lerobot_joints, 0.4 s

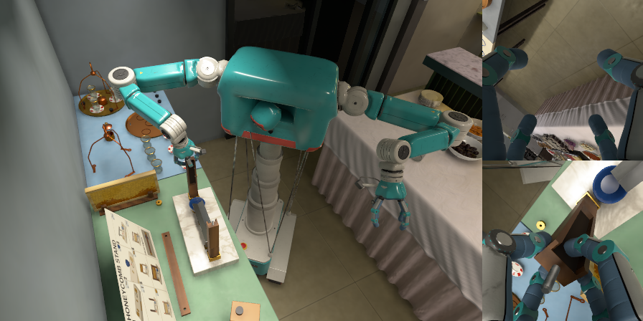R joints 53 77 -60 133 96 -83 119, 273 -279 270, -24 11 -96, 57 -79 -23, 31, tips 0 -22 121, 11 0 122, 0 22 122, -14 0 122. L joints 25 90 -17 133 -118 84 -92, 418 431 382, 53 22 -82, -64 -54 -55, 82, tips 0 48 123, 48 0 123, 0 -47 123, -48 0 123. Torso joints 494. Base. Camera 1057 110 1160, -68 -16 -71, -27 96 4
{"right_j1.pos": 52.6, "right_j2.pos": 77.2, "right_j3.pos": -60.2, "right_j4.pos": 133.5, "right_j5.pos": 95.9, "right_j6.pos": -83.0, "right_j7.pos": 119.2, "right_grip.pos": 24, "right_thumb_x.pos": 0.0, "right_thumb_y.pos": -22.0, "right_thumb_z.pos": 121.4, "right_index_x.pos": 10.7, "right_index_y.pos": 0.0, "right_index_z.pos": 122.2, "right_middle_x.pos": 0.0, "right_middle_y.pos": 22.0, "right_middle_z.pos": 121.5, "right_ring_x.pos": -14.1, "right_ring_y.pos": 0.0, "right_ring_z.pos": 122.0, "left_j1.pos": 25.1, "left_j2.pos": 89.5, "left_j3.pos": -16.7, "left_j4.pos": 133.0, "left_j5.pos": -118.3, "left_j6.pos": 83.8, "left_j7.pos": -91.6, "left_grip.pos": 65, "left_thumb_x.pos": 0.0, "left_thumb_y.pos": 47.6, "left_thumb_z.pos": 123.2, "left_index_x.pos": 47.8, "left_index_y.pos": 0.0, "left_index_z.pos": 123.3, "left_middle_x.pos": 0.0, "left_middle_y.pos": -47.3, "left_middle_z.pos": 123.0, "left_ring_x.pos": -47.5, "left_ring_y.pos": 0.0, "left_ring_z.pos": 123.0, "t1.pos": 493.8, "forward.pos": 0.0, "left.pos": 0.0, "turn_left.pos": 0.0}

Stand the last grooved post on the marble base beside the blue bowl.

{"right_j1.pos": 52.1, "right_j2.pos": 76.7, "right_j3.pos": -60.6, "right_j4.pos": 133.3, "right_j5.pos": 94.8, "right_j6.pos": -82.6, "right_j7.pos": 119.2, "right_grip.pos": 13, "right_thumb_x.pos": 0.0, "right_thumb_y.pos": 5.5, "right_thumb_z.pos": 103.8, "right_index_x.pos": -27.1, "right_index_y.pos": 0.0, "right_index_z.pos": 85.4, "right_middle_x.pos": 0.0, "right_middle_y.pos": -17.0, "right_middle_z.pos": 91.5, "right_ring_x.pos": 21.9, "right_ring_y.pos": 1.0, "right_ring_z.pos": 91.0, "left_j1.pos": 25.0, "left_j2.pos": 89.5, "left_j3.pos": -16.7, "left_j4.pos": 133.0, "left_j5.pos": -118.3, "left_j6.pos": 83.8, "left_j7.pos": -91.6, "left_grip.pos": 65, "left_thumb_x.pos": 0.0, "left_thumb_y.pos": 47.8, "left_thumb_z.pos": 123.2, "left_index_x.pos": 48.5, "left_index_y.pos": 0.0, "left_index_z.pos": 123.2, "left_middle_x.pos": 0.0, "left_middle_y.pos": -48.0, "left_middle_z.pos": 123.0, "left_ring_x.pos": -47.8, "left_ring_y.pos": 0.0, "left_ring_z.pos": 123.0, "t1.pos": 493.9, "forward.pos": 0.0, "left.pos": 0.0, "turn_left.pos": 0.0}
